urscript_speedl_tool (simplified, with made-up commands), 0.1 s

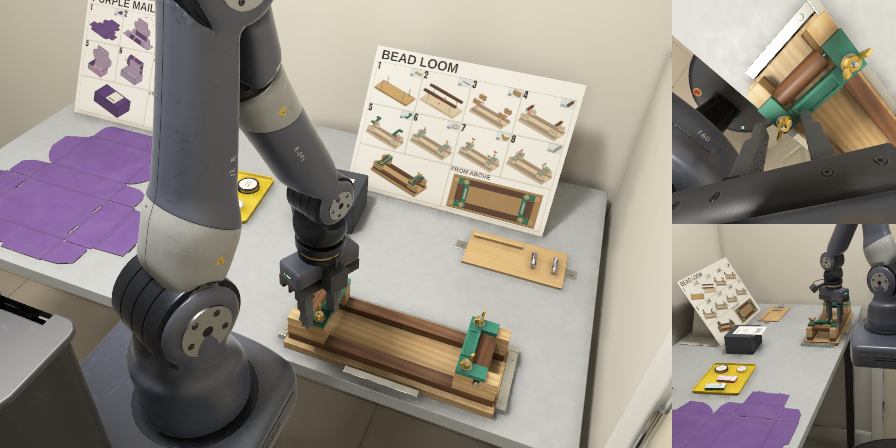R -11 697 636, 0 100 0, 78 0 63, 39. Base. Camera 789, 1 64 77, 100 -2 0

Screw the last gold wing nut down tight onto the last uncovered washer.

speedl(in_tool([0.006, 0.003, 0.001, 0.03, -0.03, -2.25]), a=5)
rq_move(164)
set_base([0.000, 0.000, 0.00])
